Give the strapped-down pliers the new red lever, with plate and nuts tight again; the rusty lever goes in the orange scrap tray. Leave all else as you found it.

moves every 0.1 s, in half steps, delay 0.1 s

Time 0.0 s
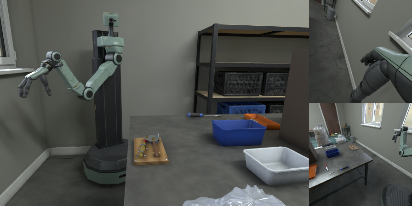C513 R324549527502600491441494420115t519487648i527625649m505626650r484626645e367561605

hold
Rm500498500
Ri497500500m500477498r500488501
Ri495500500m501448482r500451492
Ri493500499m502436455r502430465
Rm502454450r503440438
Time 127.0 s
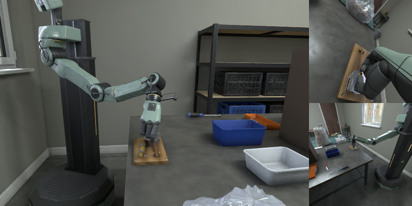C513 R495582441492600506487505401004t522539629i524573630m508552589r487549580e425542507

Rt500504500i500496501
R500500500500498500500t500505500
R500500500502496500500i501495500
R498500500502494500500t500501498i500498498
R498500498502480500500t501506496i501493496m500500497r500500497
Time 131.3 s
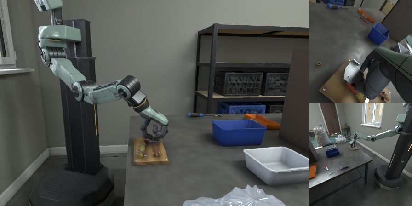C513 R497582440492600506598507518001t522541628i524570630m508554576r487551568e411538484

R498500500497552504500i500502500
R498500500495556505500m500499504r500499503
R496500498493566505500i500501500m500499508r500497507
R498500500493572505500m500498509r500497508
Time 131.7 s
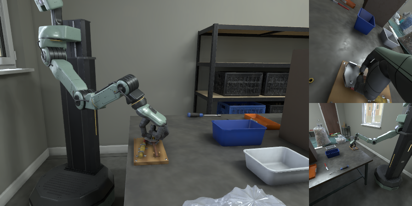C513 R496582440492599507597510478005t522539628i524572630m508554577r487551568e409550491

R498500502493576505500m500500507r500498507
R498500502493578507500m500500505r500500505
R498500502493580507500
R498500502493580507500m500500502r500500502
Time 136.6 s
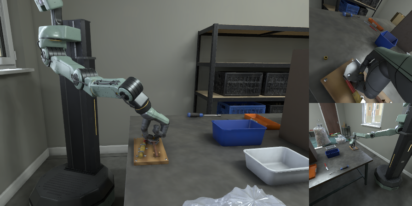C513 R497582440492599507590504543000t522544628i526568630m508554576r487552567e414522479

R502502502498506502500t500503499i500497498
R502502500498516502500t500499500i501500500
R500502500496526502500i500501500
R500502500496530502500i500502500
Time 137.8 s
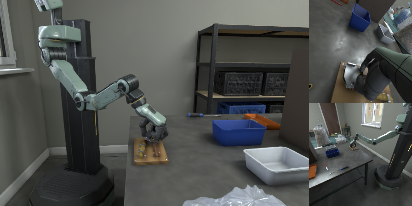C513 R496583440492599506594510467005t523539628i525572630m508554577r487551569e409552494

R498500502493578507500m500500507r500499506
R498500502493580507500m500499505r500498505
R498500502493580507500m500499504
R498500502493578507500r500499502
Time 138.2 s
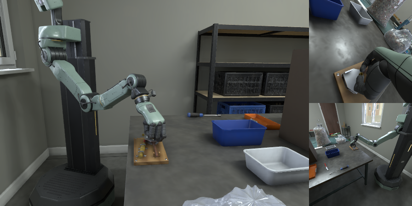C513 R496582440492599507558510419005t523539629i524573630m508553587r487549577e413555502

R498500502493576507500
R498500502493570507500
R498498502493562507500
R498498502495538505500
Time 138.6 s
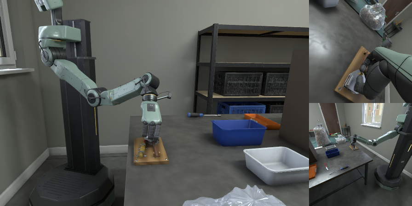C513 R495582441493600507510508401005t523539629i524573630m508552588r487548579e421547506

hold
Rm500500501
hold
Rt500501500i500499501r500500501
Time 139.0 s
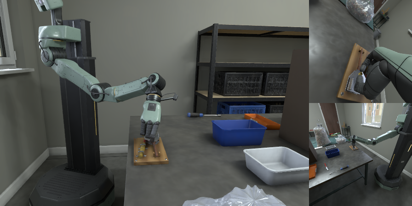C513 R495582441492600506487504401005t523539629i524573630m508552589r487548579e425542507

Rt499505500i500496501
R500500500502498500500i500495500
Rt500504500
R500500500500494500500t501501499i501498499
R500500498502476498500t501506496i501493496m500500497r500500497
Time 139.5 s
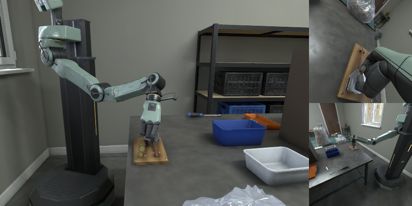C513 R495582441492599506488505401000t522543629i524570631m508552589r487548580e425542506

R500500498504456498500t502512493i503488493m500500496r500500496
R500500498505438495500
R502498498505428495500i502489494m500500496r500500496
R502500498507424495500t501510496i500490495m500500496
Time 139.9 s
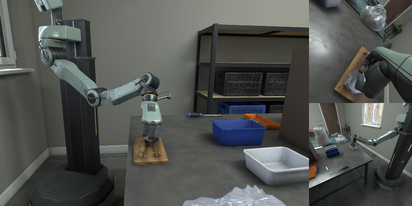C513 R495583441491599506512507401000t522544628i526568630m508552586r487548577e419550506

R502500498507422495500i500491495m500500496r500500497
R502500498507420495500t502509496i501492496m500500496r500501497
R502500498507422495500t502507496m500500496r500501497
R504500498509422495500t501506497i501493497r500501497
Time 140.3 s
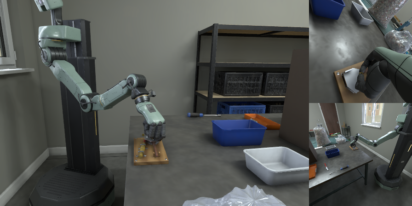C513 R495583440491599505566510425000t522544628i525568630m508552581r487549573e411555500

R504500500509422495500i501494497m500501497r500501497
R502500500507428495500
R502500502507438495500i501495498m500501498r500501498
R502500502507444495500t502506498m500501499r499502499
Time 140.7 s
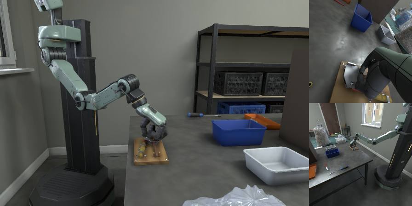C513 R496583440491599505598510482000t522543628i525567630m508553577r487550569e409550491

R502500502507446495500i501496498
R502500502506456497500
R502500502504468498500t501506498
R502500502502474498500
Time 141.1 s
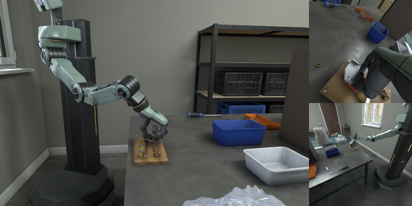C513 R497583440492599506597507522000t523543628i525567630m508554576r486552568e411537484

R502500500502474500500
R500500500502478500500
R500500502500488500500
R500500502500496500500
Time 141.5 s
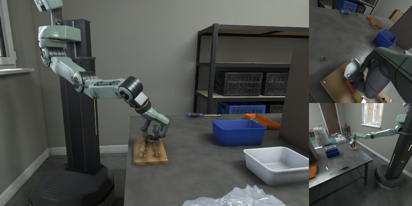C513 R497583440492599506591505540000t522543629i525567630m508554576r486552568e414524479

hold
hold
R502500500500502500500t501504498i500497498
R500500500498506500500t500501500i500499500
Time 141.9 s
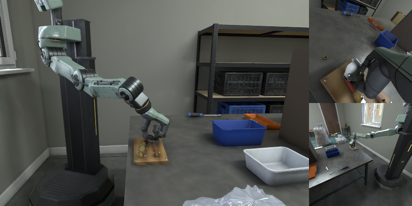C513 R497582440492599506591505542000t522543629i525567630m508554576r486552568e414522479

R500500500498516502500t500499500i500501500
R500500500498526502500
R500502500498528502500t500499500i500501500
R498502500496532502500i500501500
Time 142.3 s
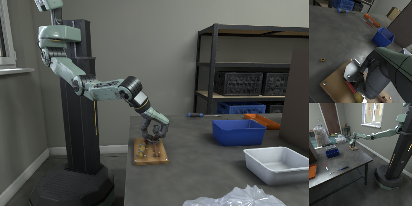C513 R497582440492599506595506532001t522541629i525568631m508554576r486552568e413531481

R498500500496542502500t501497500i500504500
R498500502496550502500t501497500
R498500500497552504500
R498500500495554505500i500502500m500499505r500498504
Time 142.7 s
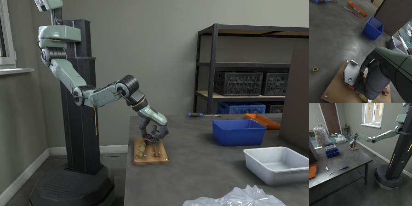C513 R496582440492599506600508506004t522539629i525571630m508554576r486552568e409545487

R498500500493562505500t499501500i499501500m500499507r501497508
R498500502493570505500i499501500m500500507r501497508
R498500500493576505500m500500507r500499506
R498500500493578507500m500500506r500499504
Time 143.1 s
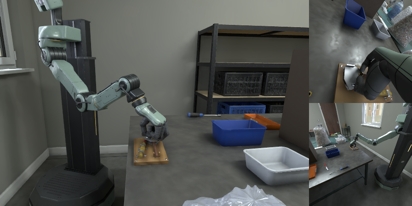C513 R496582440492599506592510461006t522538629i524573630m508553581r486549573e409554496

R498500502493580507500m500500503r500500503
R498500502493580507500m500500502
R498500502493578507500m500500502r500500501
R498500502493576507500
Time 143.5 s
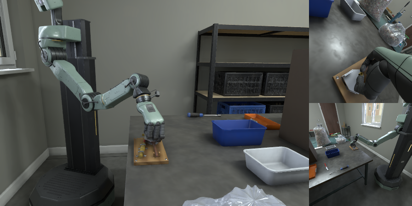C513 R495582440492599507552510415005t522539629i524573630m508553587r487548579e414554503

R498500504493570507500
R498500504493562507500
R500498502495540505500
R500498500498516502500
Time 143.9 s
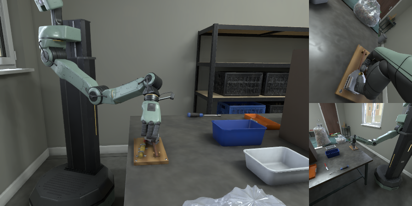C513 R495582441492600506499506400005t522539629i524574630m508553589r486548579e423544506

hold
hold
R500500502500498500500t500501500i500499500
R500502500500496500500t500505500i500496500
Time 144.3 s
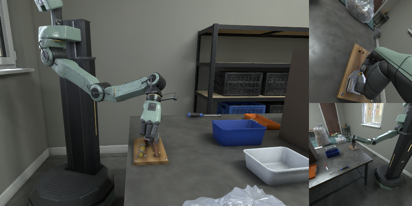C513 R495582441492599506486505401005t522539629i524574630m508553589r486548579e425542506

R500502500502496500500i500495500
R500500500502492500500t500504500i500495500
R500498500502474498500t500500499i500499499
R500500498504454498500t501506496i501494496m500500498r500500498
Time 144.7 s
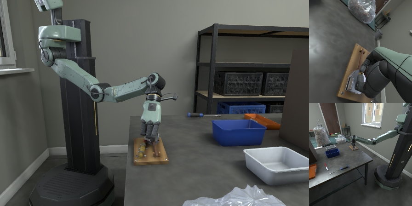C513 R495582441492599506489505401000t522543629i524570631m508553589r486548579e424543506

R500500498505438495500t502512493i502489493m500500496r500500496
R500500498505428495500t502512493i502489494
R502498498507424495500t502513494i502488494m500500496r500500496
R502498498507422495500t502512495i502489495m500500496r500500497
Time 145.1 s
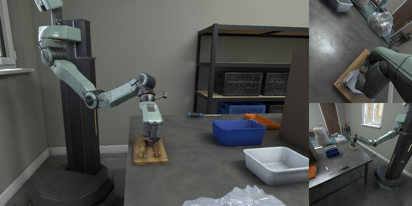C513 R495583441491599506527508404000t522544628i525568629m508553586r486548577e416553505

R502498498507420493500t502511495i502490495m500500496r500500497
R504498498507420493500t502510495i502491495m500500496r500501497
R504500498507422495500t501509496i501492496m500500496r500501497
R504500500509424495500t501508497i501494497r500501497
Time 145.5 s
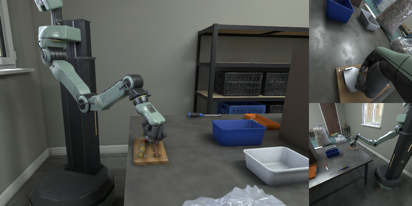C513 R496583440491599505582510444000t522544628i525567630m508553581r487549572e410555498

R504500500509430495500t501507497m500500497r500501497
R502500500507440495500i501495498m500501497
R502500502506444497500t501507497r500501498
R502500502506446497500r500502499
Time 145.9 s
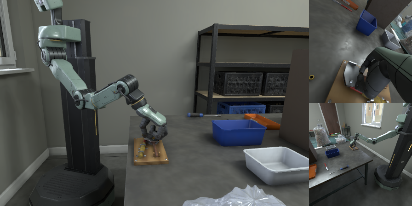C513 R496583440492600505599509488000t522543629i525567630m508553577r486550569e409547489

R502500502506456497500t501506497i501496498
R502500502504468500500
R502500502502474500500
R502500502502476500500
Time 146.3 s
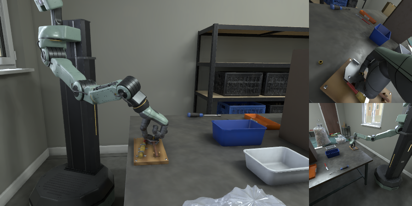C513 R496583440492599506596506528000t522543629i525568630m508554576r486552567e412534482

R502500500502478500500
R502500502502488500500
hold
hold
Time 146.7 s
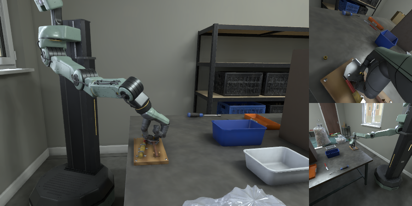C513 R497583440492599506591505542000t522543628i525567630m508554576r486552567e414522479

hold
Rt501505498i500497498
R500500502498506500500t500501500i500499500
R500500500498516502500t500499500i500501500
R500500500498526504500
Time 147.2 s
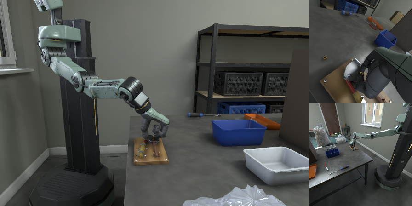C513 R497583440492600506592505539000t522542629i525568630m508554576r486552567e414525480

R500500500498530502500t500499500i500501500
R498502500496534502500i500501500
R498500502496542502500t501497499i500503500
R498500502496548502500
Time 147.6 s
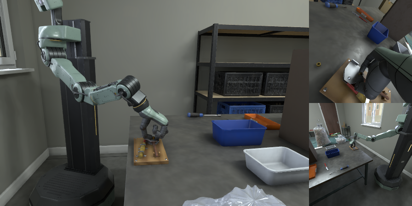C513 R497582440492599506599507515002t522541629i525569630m508554576r486552567e411538484

R498500500497550504500
R498500500495554505500t499500500i500502500m500499504r500498503
R498500500495564505500i499502500m500498508r500497507
R498502500493572505500t500501501m500498509r500497508
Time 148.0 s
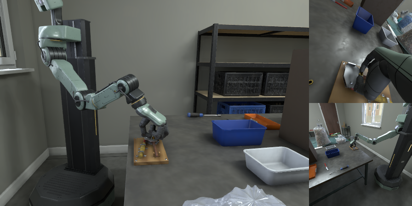C513 R496582440492599506596509474005t522538628i525572630m508553578r487551569e409550491

R498500500493576505500m500499508r500498507
R498500502493578507500m500501506r500499505
R498500502493580507500
R498500502493578507500r500500502
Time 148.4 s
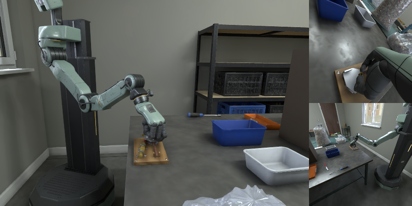C513 R496582440492599507565510425005t522539629i524573630m508552588r487548578e411555500

R498500502493576507500m499500501
R498500502493576507500
R498500502493572507500
R498498504493564507500
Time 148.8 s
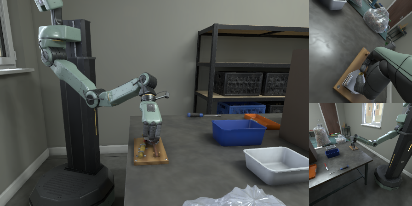C513 R495582440493600507519508402005t523539629i524573630m508553589r487548579e419550506

R500498502495540505500
R500498500498514502500
R498500500
hold
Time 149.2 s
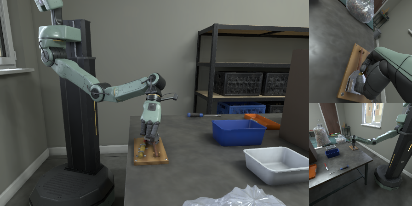C513 R495582441492600506487505401005t523539629i524573630m508552589r487548579e425542506

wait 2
Rt500503500i500498501
Rt500505500i501496501
R500498500500498500500i501495501
Rt500499500i501495500
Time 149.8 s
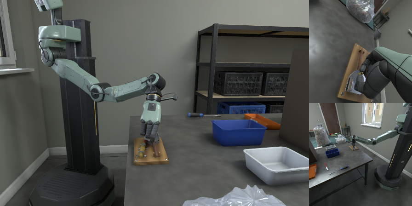C513 R495582441492599506487505401000t523542629i525571631m507552589r487548579e425542506

R500500500500498500500i500494499
R500500500500496500500t500501498i500498498
R500500502502496500500t500505498i500497498m500500498r500501498
R500500502502492500500t500507497i501495497m501500496r500500496
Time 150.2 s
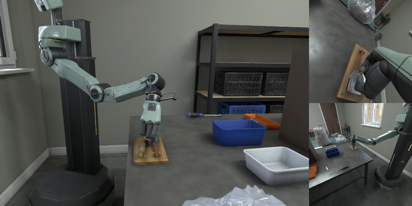C513 R495582441492599506490505401000t522541629i525568631m507552589r487548579e424543506

R500498500502474498500
R500498498504454498500i501494497m500500496r500500497
R500500498505438495500t501505498m500500496r500500497
R500500498505428495500m500500496r500500497
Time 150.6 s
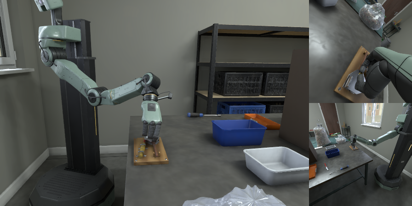C513 R495582440491599506515508401000t522543628i525568631m508553584r487548575e421548506

R502500498507422495500m500500496r500501497
R502500498507420495500m500500496r500501497
R502498500507422493500
R502498500507430493500m500501497r500501497
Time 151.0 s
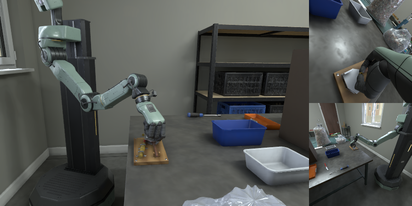C513 R496582440491599505568510428000t522543628i525567630m508553579r487549571e412555502

R502498500507434495500
R502496500507436495500
R502496500505436495500m500501499r500502499
R502496500505436495500
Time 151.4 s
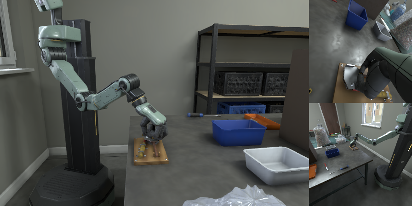C513 R496582440491599506595510471000t522543628i525567630m508554577r486550568e409552494

R502496500507440495500
R502496500506446497500
R500496500504450498500
R500492502504466498500
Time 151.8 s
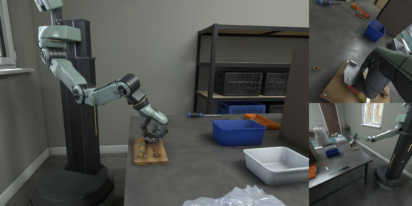C513 R497581440491599506598508516000t522543628i525567630m508555576r486552568e411541486

R498488500502486498500
R498486498
R500486500
R500486500
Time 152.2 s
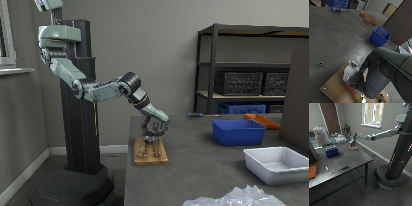C513 R497579440492600506596506527000t522543628i525567630m508555576r486552568e412534482

R500490500
R500494500
hold
hold
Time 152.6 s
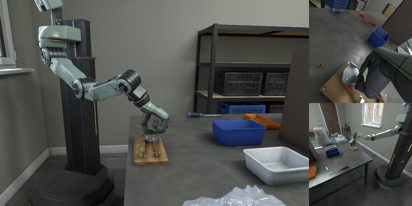C513 R497577440492600506596506527000t522543628i525567630m508555576r486552568e412533482

R503494510500502500500
R507490521500504498500
R513490545498508496500
R520492564496510497500
